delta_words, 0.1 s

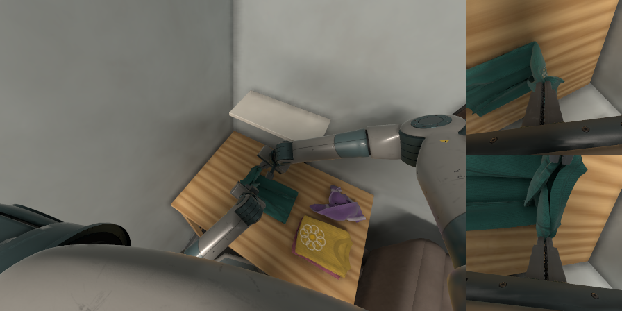R 141 735 464, -17 91 38, -79 -35 51, 3. L 63 733 344, 7 77 63, -78 -35 51, 3. Base. Head 14 54. Camera 868, 0 81 58, 100 0 0

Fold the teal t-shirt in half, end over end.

R left 30 up 1 away 15 ccw 3 close 1 L left 25 away 13 ccw 2 tipleft 1 close 1 B494494485 E501500
